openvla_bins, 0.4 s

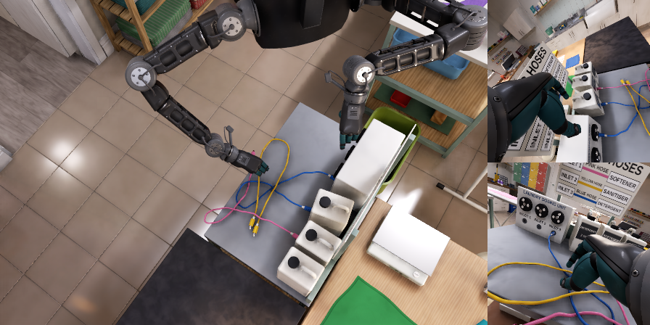R 68 17 1675, 45 29 85, 77 36 -53, 15, tips 15 26 125, 15 68 126, 7 44 74, -10 40 66. L 306 -84 1356, 5 40 91, 9 -91 40, 41, tips 15 -8 124, 15 -85 125, 7 -43 74, -10 -40 66. Base. Camera 1638, -5 -39 -92

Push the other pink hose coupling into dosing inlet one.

94 102 156 107 106 46 41 128 128 128 128 128 128 128 128 128 128 128 128 128 128 128 128 128 128 109 128 128 128 128 128 128 128 128 128 128 128 128 128 128 128
